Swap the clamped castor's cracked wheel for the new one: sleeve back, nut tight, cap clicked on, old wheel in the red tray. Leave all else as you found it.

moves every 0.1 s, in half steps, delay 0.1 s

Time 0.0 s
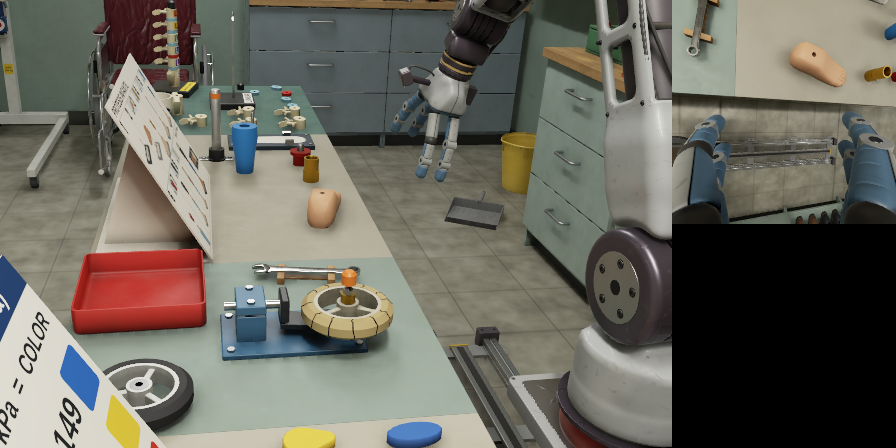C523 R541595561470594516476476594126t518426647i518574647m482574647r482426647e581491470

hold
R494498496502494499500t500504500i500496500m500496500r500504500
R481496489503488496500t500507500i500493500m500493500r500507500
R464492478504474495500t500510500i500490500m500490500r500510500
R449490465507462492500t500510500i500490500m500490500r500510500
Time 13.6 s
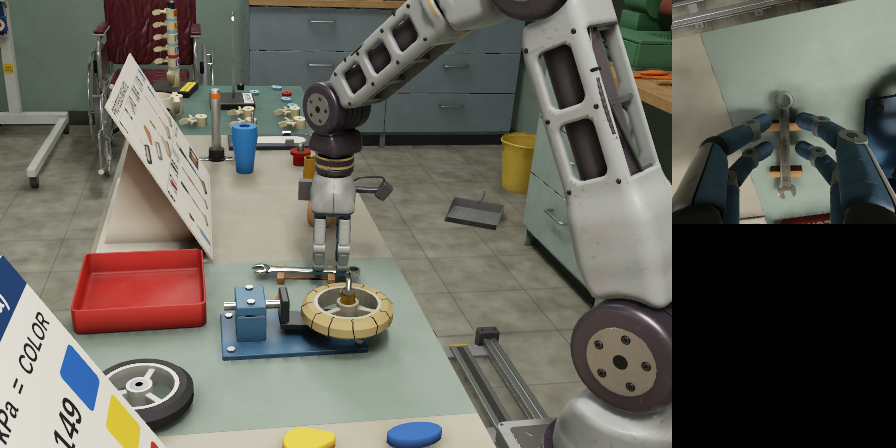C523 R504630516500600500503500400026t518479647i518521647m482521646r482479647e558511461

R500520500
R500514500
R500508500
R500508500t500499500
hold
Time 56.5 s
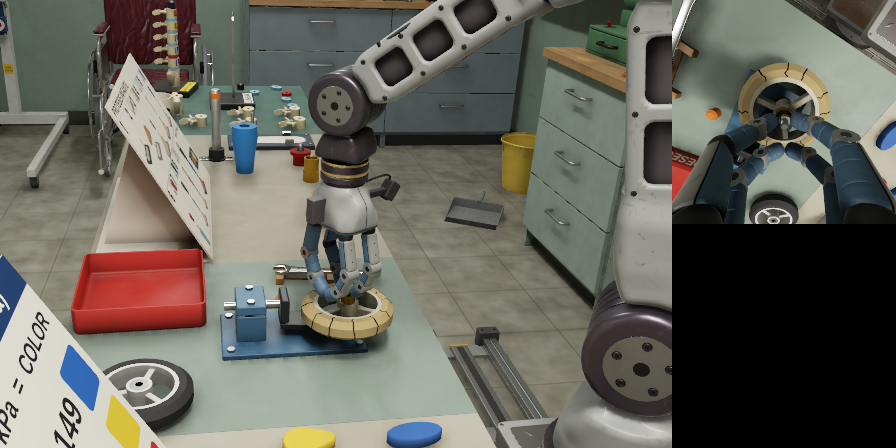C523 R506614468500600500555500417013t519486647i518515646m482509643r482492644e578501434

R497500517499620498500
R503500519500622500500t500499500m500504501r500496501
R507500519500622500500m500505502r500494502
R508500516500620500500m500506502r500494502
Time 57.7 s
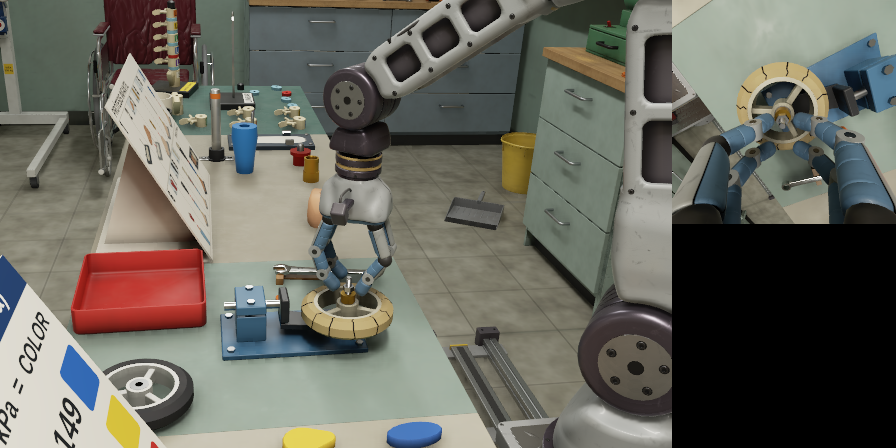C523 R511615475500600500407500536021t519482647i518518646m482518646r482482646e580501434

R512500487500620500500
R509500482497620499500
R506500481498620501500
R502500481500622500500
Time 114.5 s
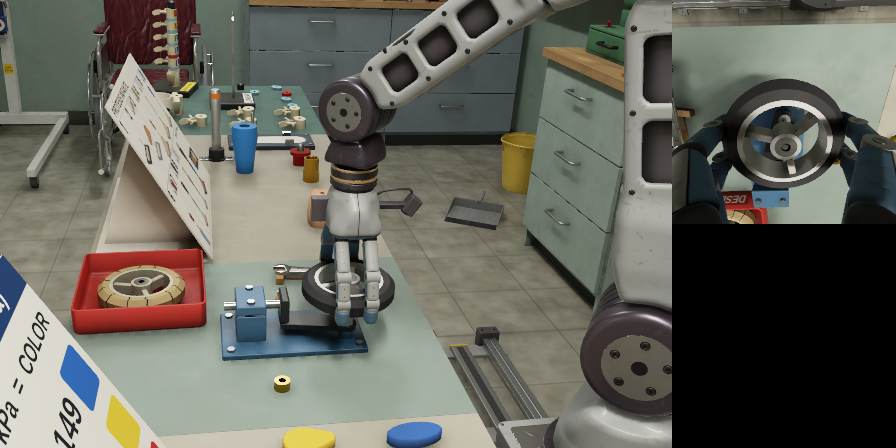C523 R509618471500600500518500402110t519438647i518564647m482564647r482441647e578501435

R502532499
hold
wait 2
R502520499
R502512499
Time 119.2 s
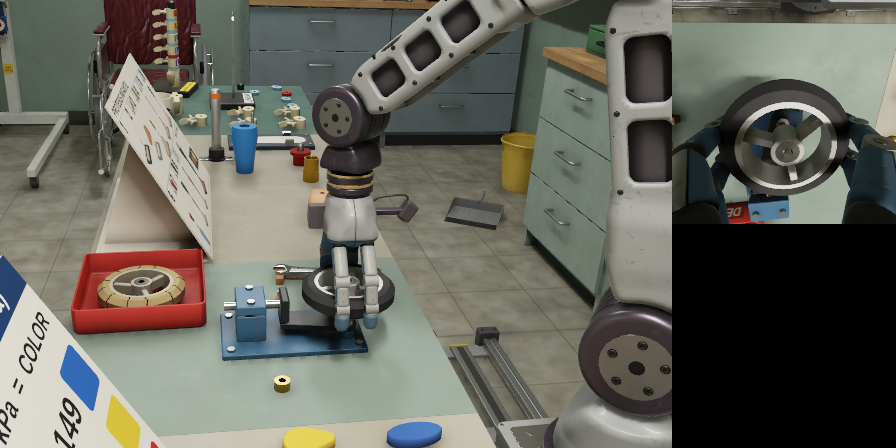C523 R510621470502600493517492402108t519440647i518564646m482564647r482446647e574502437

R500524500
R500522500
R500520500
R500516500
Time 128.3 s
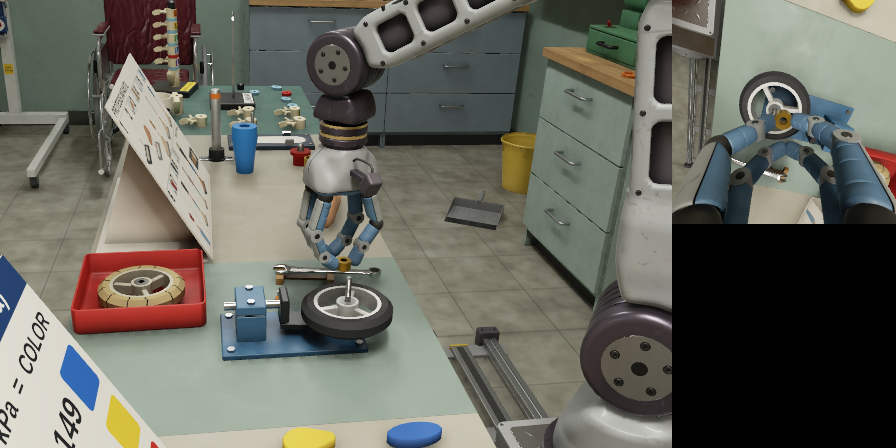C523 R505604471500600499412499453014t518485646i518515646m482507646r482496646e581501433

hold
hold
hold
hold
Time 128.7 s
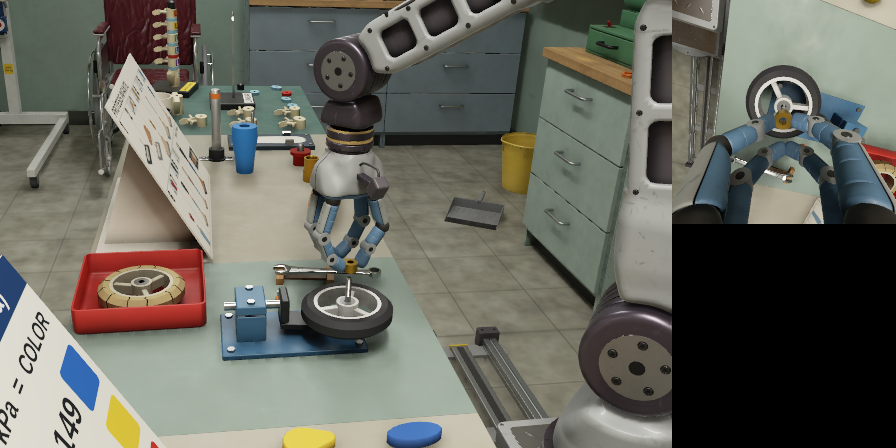C523 R508606474500600500412500453014t518485646i518515646m482507646r482496646e581501433

R500508500
R498516501
R498518501
R498514501
R500508500
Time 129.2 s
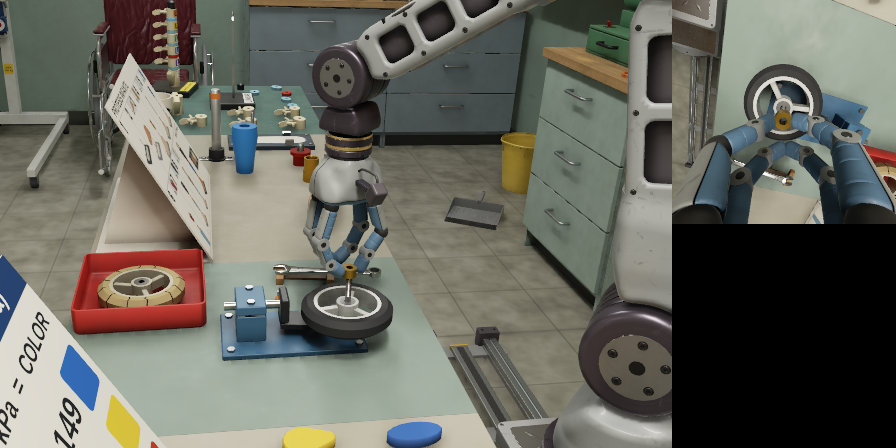C523 R508608475500600500412500453014t518485646i518515646m482507646r482496646e580501434

hold
hold
R500514500
R500528500
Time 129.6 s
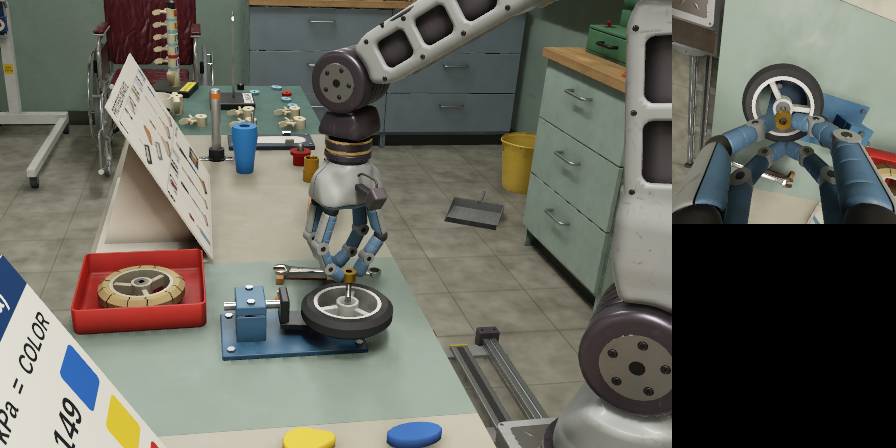C523 R507610475500600500412500453014t518485646i518515646m482507646r482496646e579501434

R500534500
R500530500
R500524500
R500516500
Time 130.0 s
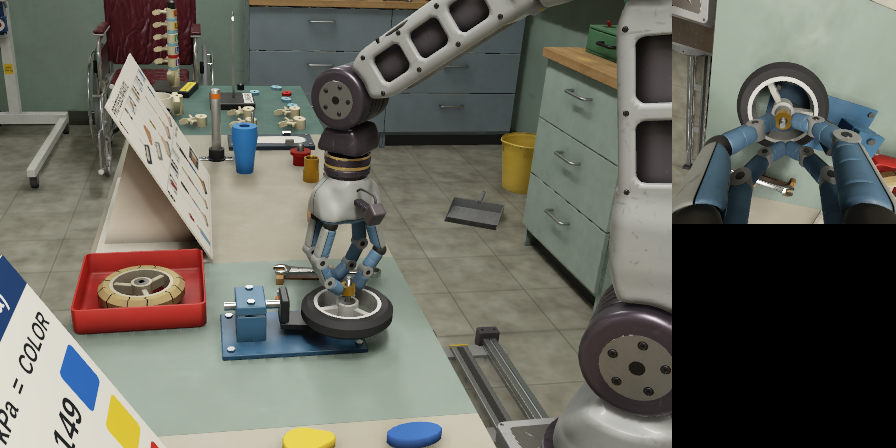C523 R507615475500600500412500453014t518485646i518515646m482507646r482496646e576501436

R500508500
hold
hold
hold
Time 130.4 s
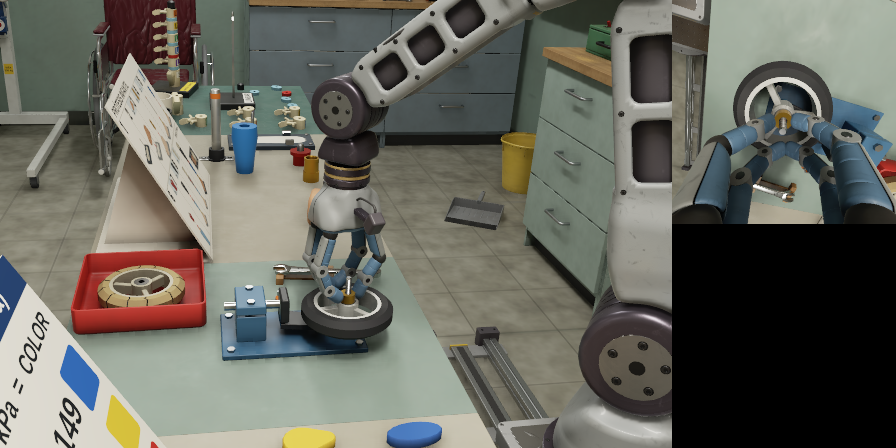C523 R508618474500600500412500453014t518485646i518515646m482507646r482496646e575502436

Rt500506498i500490497m500491496r500510496
Rt500501500i500499500m500499500r500501500
Rt500499500i500501500m500501500r500499500
hold
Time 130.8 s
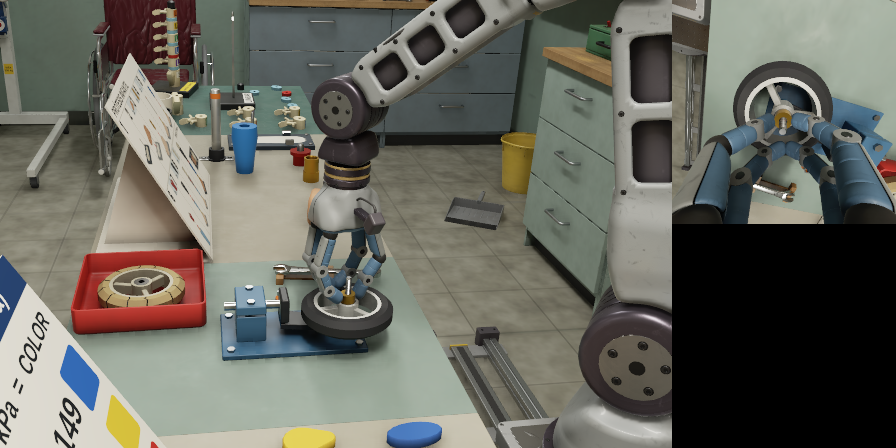C523 R508618474500600500412500453016t518484647i518516646m482508646r482495647e575502436

Rt500499499i500500499m500500499r500499499
Ri500501499m500501499
Rt500495500i500505500m500505500r500496500
Rt500493500i500507500m500510500r500490500
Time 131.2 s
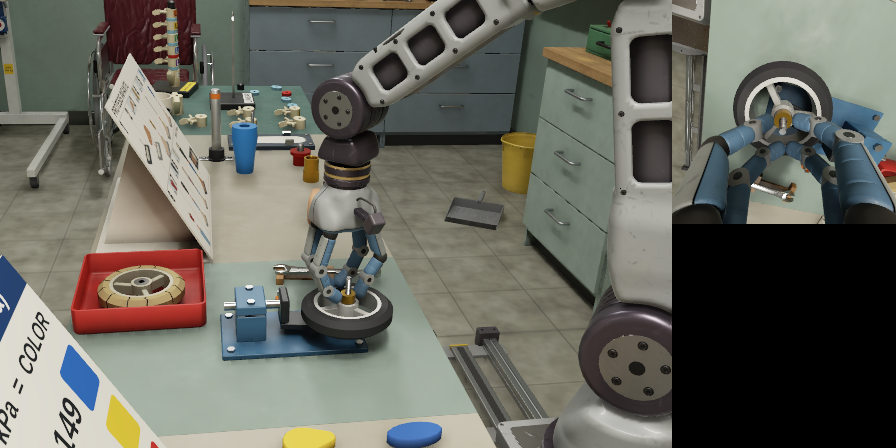C523 R508618474500600500412500453019t518482646i518517646m482509646r482494646e575502436

Rt500495501i500505501m500511501r500487501
Rr500489501
R500486500m500505500r500492500
R500460500i500499500m500503500
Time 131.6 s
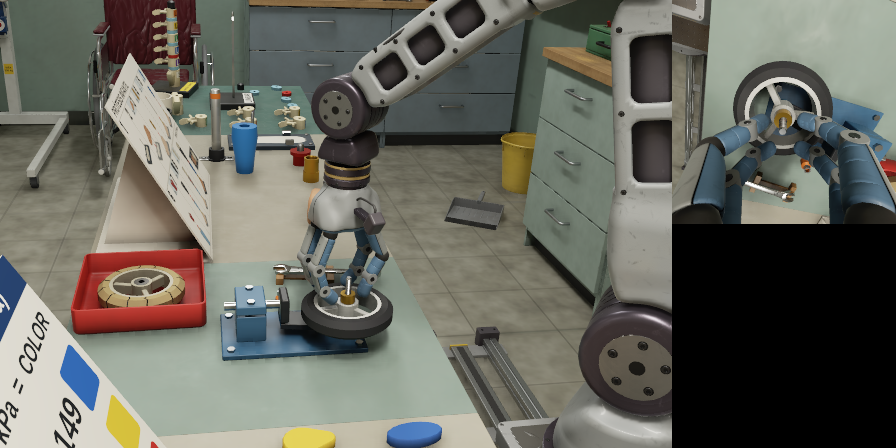C523 R508617474500600500412500453031t518476647i518523647m482520646r482481647e575502436

R495436503500498500500t500504500i500497500m500499500r500501500
R488424511500494500500t500505499i500494499m500494499r500507499
R466438531500488500500t500517494i500477491m500476491r500525491
R439466556500480500500t500502500i500499500m500499500r500500501
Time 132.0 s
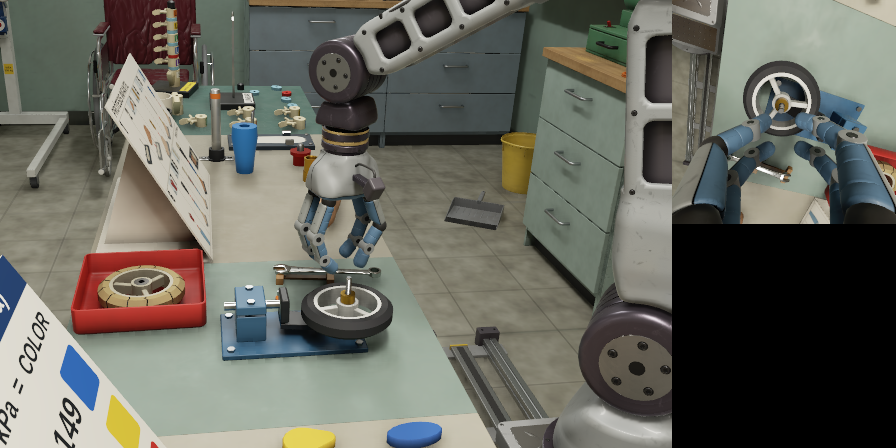C523 R506605476500600500413500451022t518480646i518519646m482518646r482483646e579501434

R417496571500474500500m500505502r500494502
R411512577500472500500t500493503
R424528568500474500500
R445544550501482502500
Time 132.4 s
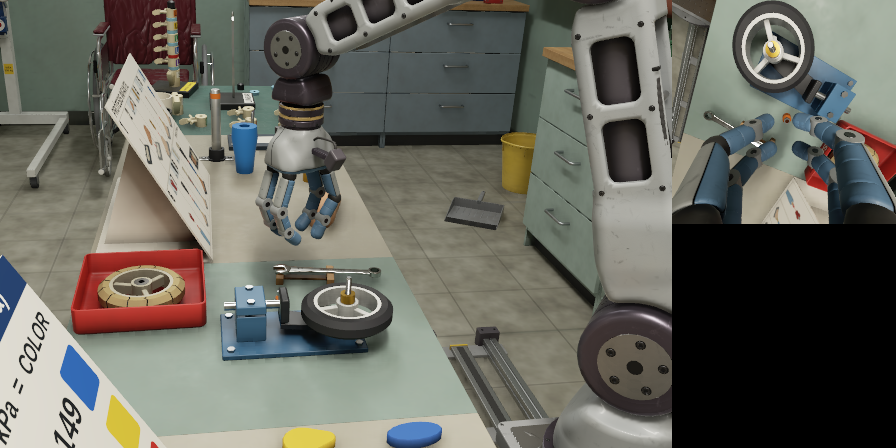C523 R490604490500600500423500436020t518482646i518518646m482517646r482483647e566504443

R466556531501488502500
R481566516
R490568507
R496560502
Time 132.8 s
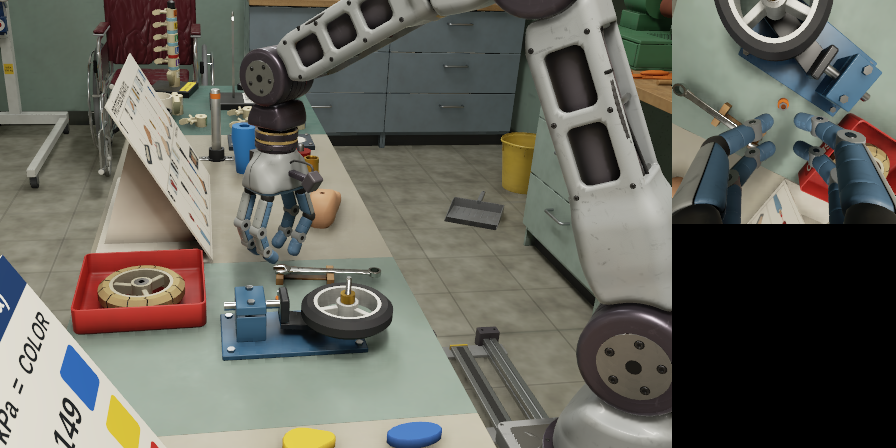C523 R483616496500600499428500431022t518481647i518519646m482518647r482482647e555509451

R500544500
hold
hold
hold
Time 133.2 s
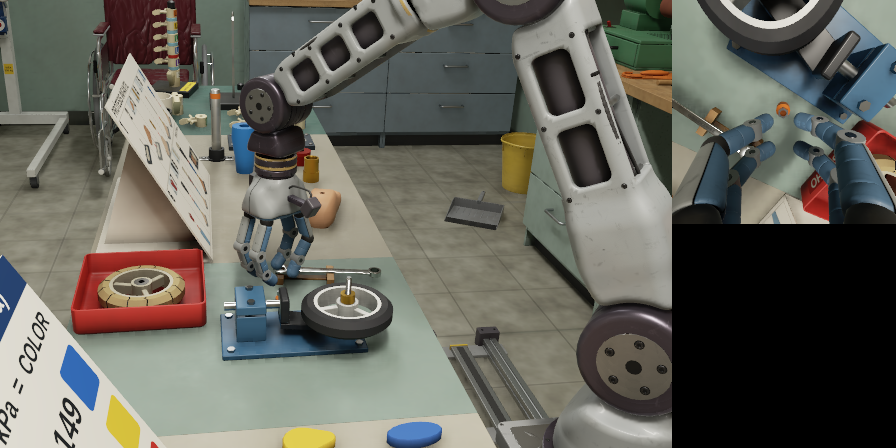C523 R483623496500600500428500431022t518481647i518519646m482518647r482482647e551511453

R500500500
R500502500
R500514500
R500526500500502500500
R500528500
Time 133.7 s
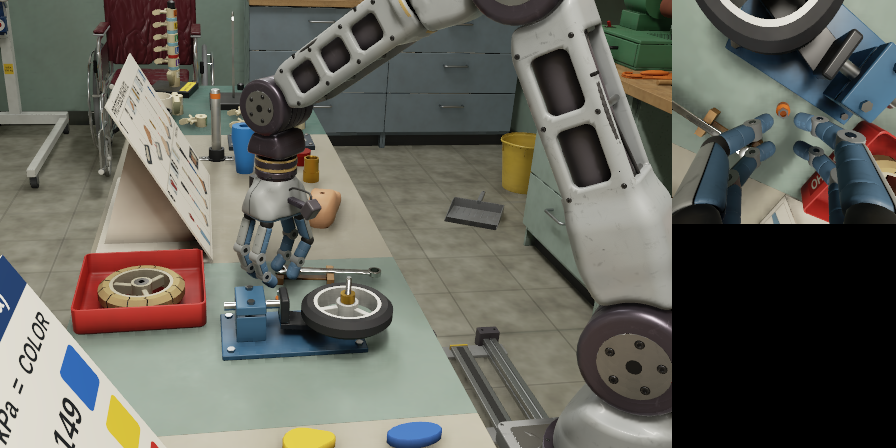C523 R483624496500600500428500431022t518481647i518519646m482518647r482482647e551511453

R500520500500502500500t500502500i500499500m500498500r500502500
R500518500t500505500i500496500m500495500r500505500
R500516500
R500510500t500505500i500495500m500495500r500505500
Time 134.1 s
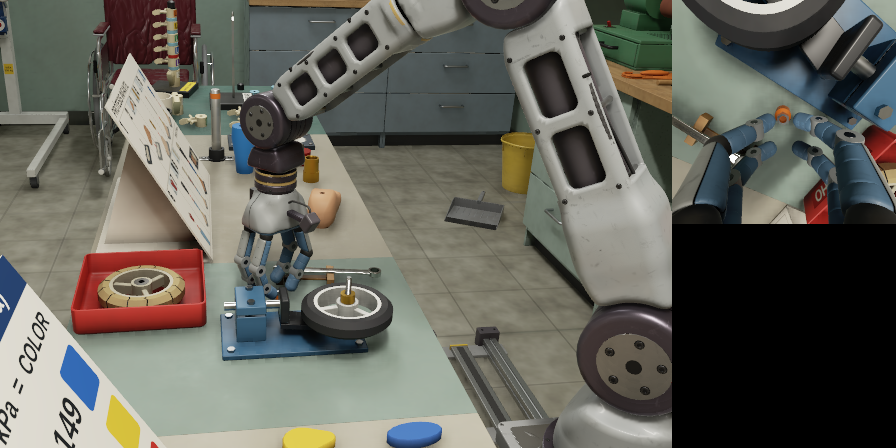C523 R483629496500600500427500432017t518484647i518517646m482516647r482484647e549512454

Rt500505500i500495500m500495500r500506500
Rt500505500i500495500m500495500
R500500500t501500500i500501500m500495500r500506500
Rt500499500m500495500r500506500
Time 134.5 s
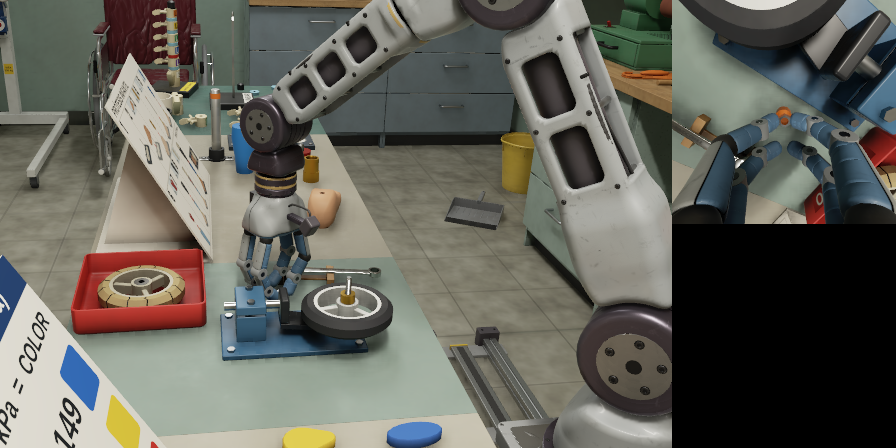C523 R483630496500600500427500432010t518488647i518514647m482510647r482490647e548513455

Ri500500499m500495500r500505500
Rt500505498i500493498m500496498r500504498
Rt500511496i500486495m500489494r500511494
Rt500515493i500479491m500483490r500518489
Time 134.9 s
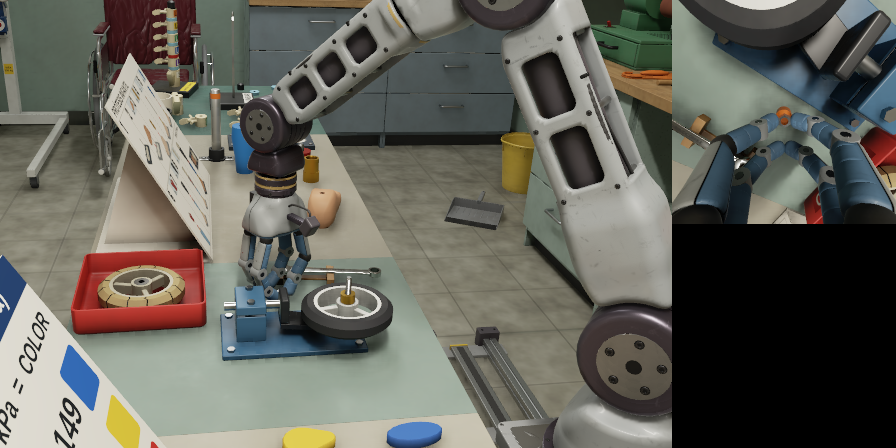C523 R483630496500600500427500432010t518488647i518514646m482507647r482494647e548513455

Rt500515493i500479491m500482490r500518490
Rm500483491
Rt500514494
hold
R500494500
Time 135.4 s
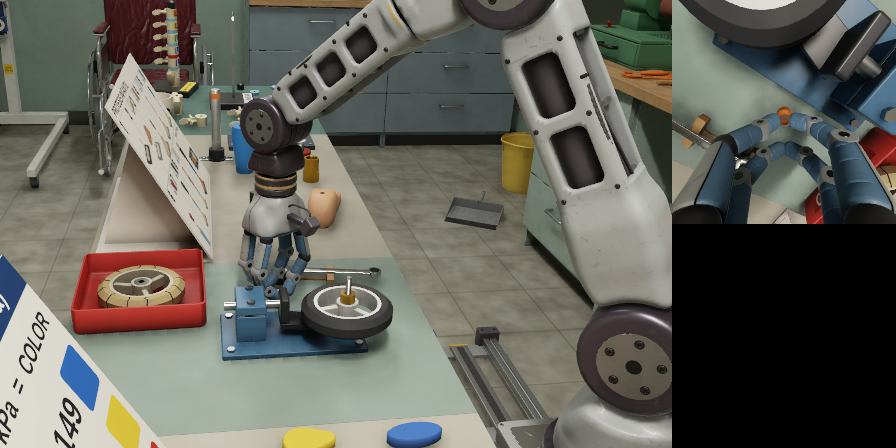C523 R483630496500600500427500432007t518490646i518513646m482506645r482495646e548513455

R500484500
R500466500
R500446500
R502426499
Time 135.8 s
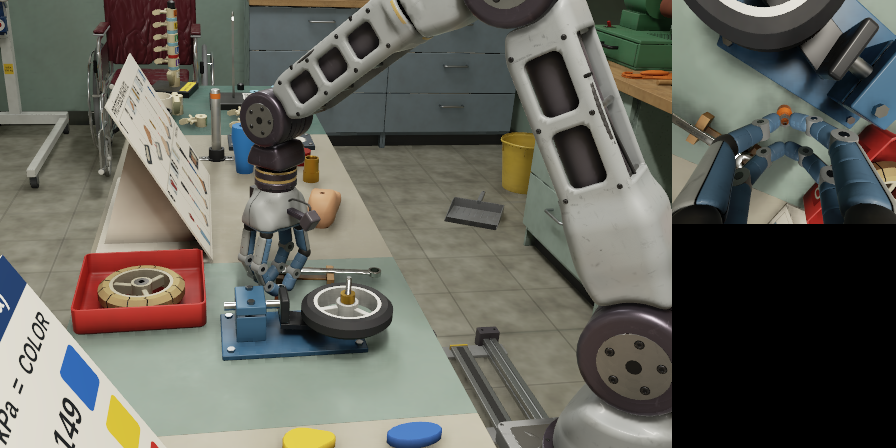C523 R483627496500600500427500432007t518490647i518513646m482506645r482495646e550512454

R506414495
R520418481
R541434461
R560456442
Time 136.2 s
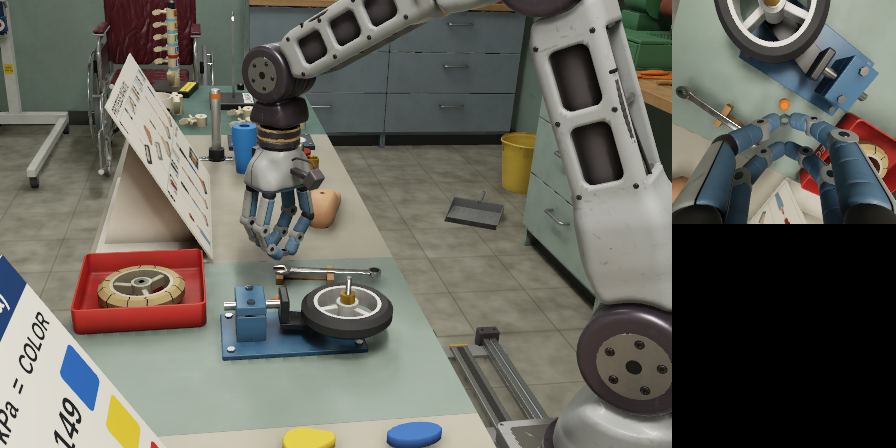C523 R485611495500600500427500432007t518490647i518513646m482506645r482495646e557508449

R573480431
R574494429
R569500433
R556506447
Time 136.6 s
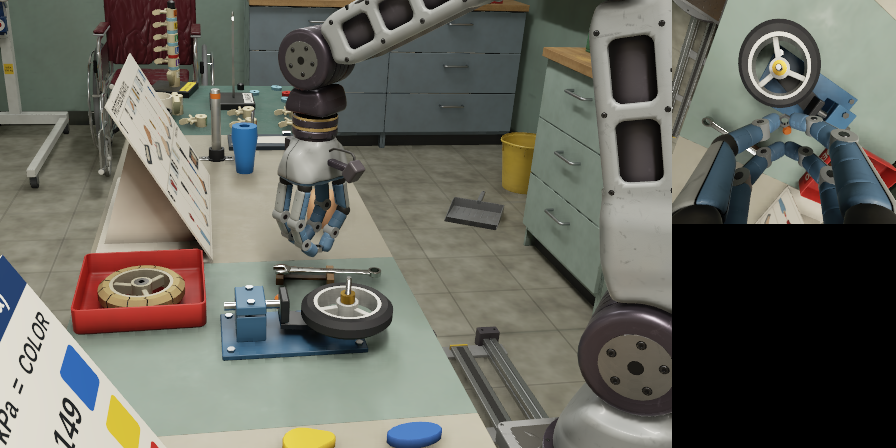C523 R498605482499600500427500432007t518490647i518513646m482506645r482495646e572502439

R536516466
R519518484
hold
hold
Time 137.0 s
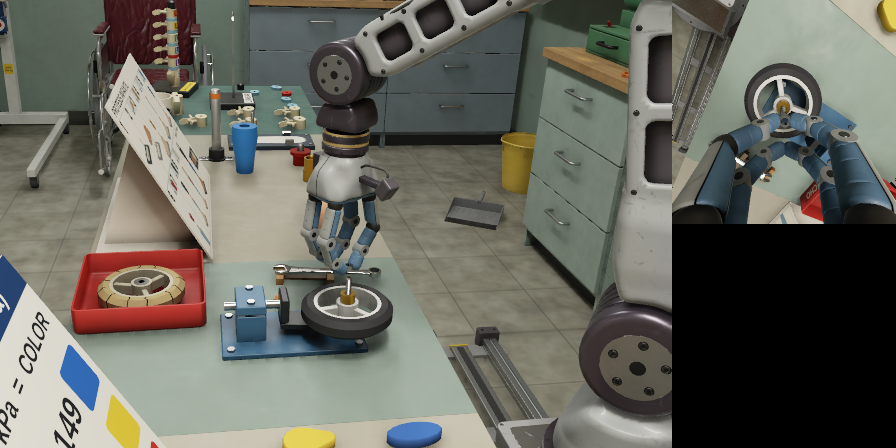C523 R507607474500600500427500432007t518490647i518513646m482506645r482495646e580501434

hold
R501508502
R501514502
R501518502
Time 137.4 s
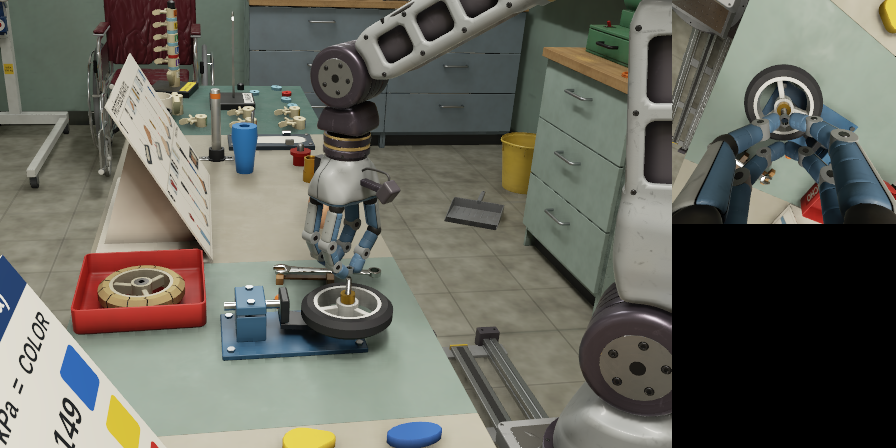C523 R507609474500600500427500432007t518490647i518513646m482506645r482495646e580501434

R500514500
R500510500
hold
hold
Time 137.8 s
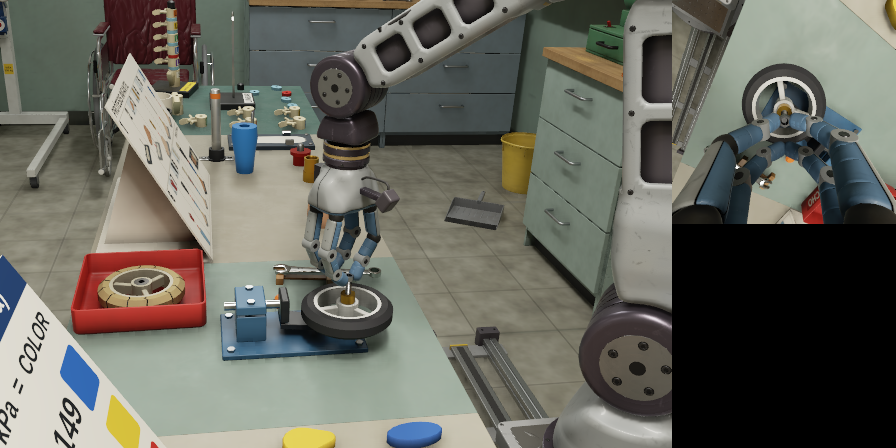C523 R507611474500600500427500432007t518490647i518513646m482506645r482495646e578501435

hold
R500510500
R500518500
R499520498
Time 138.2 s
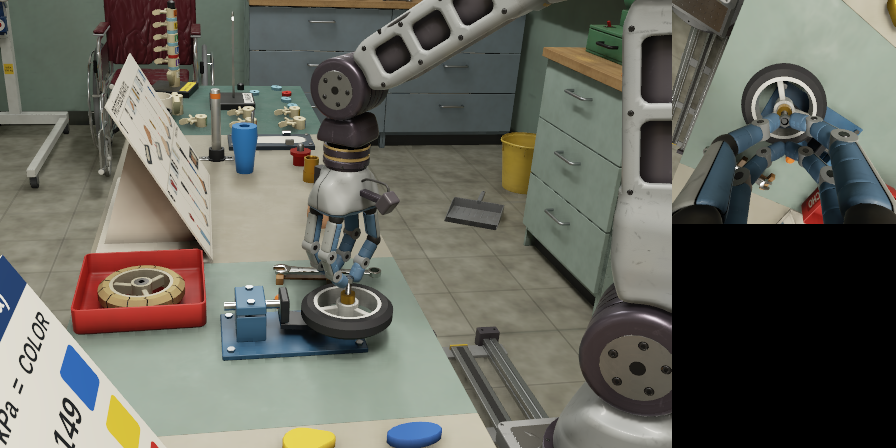C523 R507612474500600500427500432007t518490647i518513646m482506645r482495646e578501435

R499514498
hold
hold
hold
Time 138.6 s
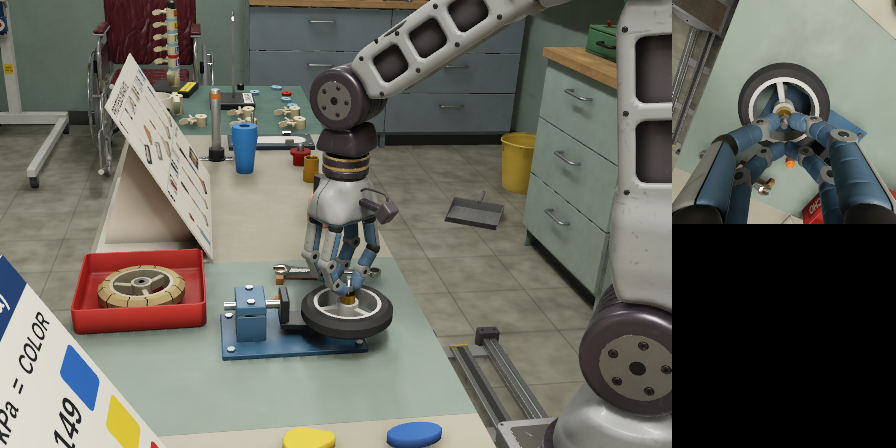C523 R507615474500600500427500432007t518489647i518512646m482506645r482495646e577501436

R505500504500546500500
R510500506500592500500
R514500506500616500500
R517500503500618500500
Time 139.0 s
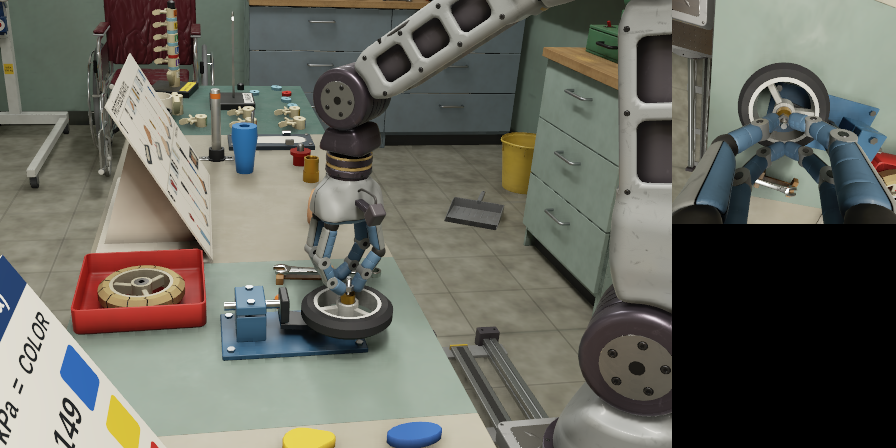C523 R508615475500600500406500465007t518489647i518512646m482506645r482495646e577501436

R518500500500618500500
R516500496500618500500
R514500493500618500500
R513500491500618500500
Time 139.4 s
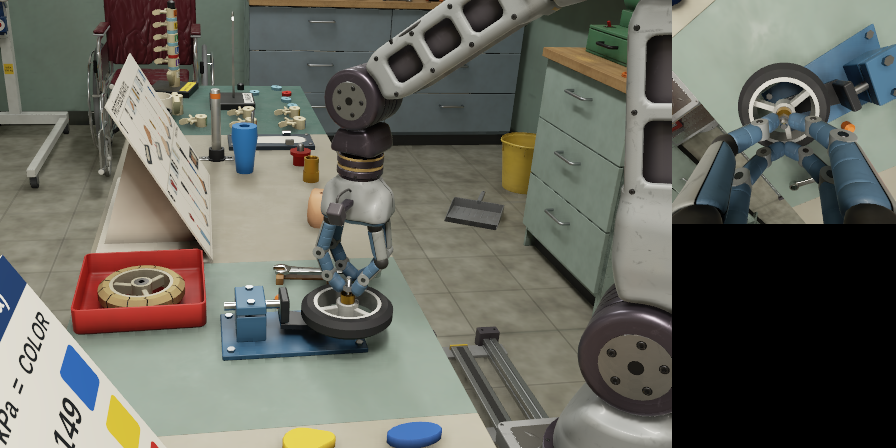C523 R512615474500600500410500543007t518489647i518512646m482506645r482495646e580501434

R510500488500618500500
R508500485500618500500
R505500484500618500500
R501500484500618500500
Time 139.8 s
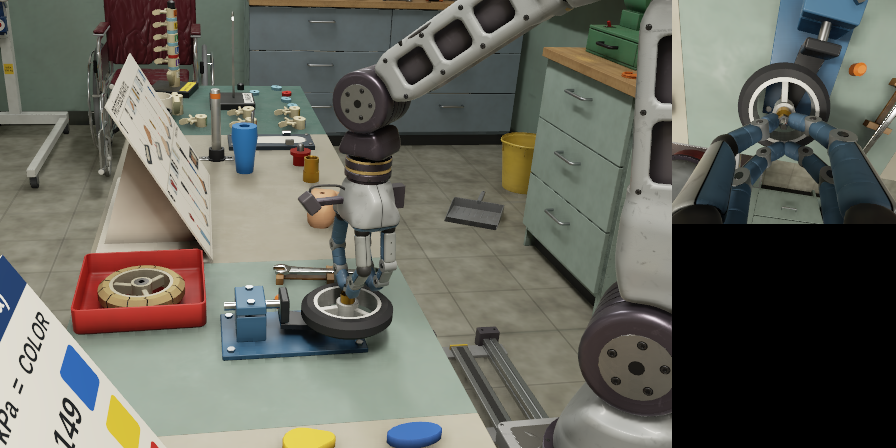C523 R514615472500600500470500595007t518489647i518512646m482506645r482495646e582500433

R498500483500618500500
R494500483500618500500
R490500485500618500500
R486500487500618500500
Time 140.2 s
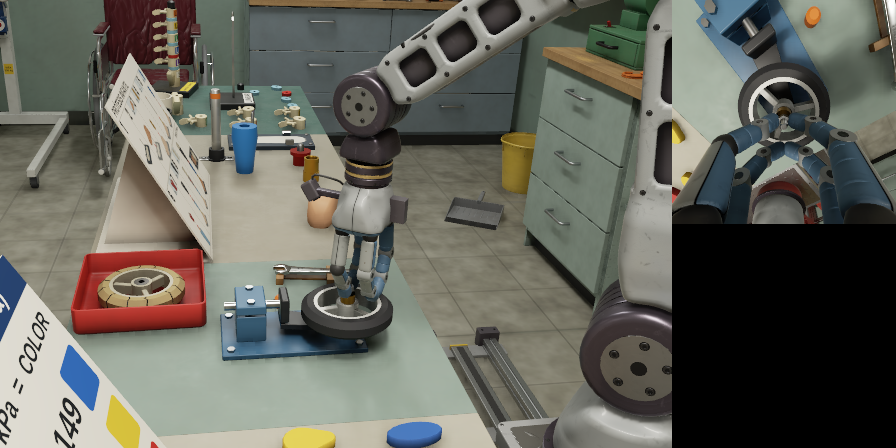C523 R514615468500600500549500587007t518489647i518512646m482506645r482495646e584500432

R486500489500618500500
R483500493500618500500
R482498496500618500500
R484498499500610500500
